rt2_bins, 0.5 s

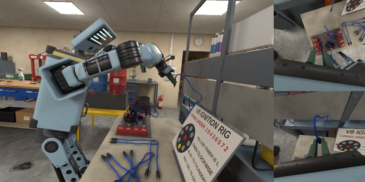R 638 -204 387, 70 -2 -71, -3 -100 0, 13. L 539 127 442, 17 -21 -96, -77 -64 0, 21. Base. Camera 169 -977 455, 27 95 -16, 96 -27 5

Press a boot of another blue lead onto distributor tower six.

0 79 163 87 128 127 155 255 128 128 128 128 128 128 206 128 128 128
